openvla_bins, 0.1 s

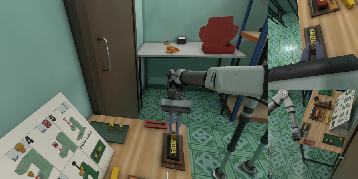R 154 161 552, -12 96 -25, -97 -6 23, 15. Base. Camera 491, -6 -86 -50

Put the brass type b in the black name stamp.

128 130 129 128 128 128 0 128 128 128
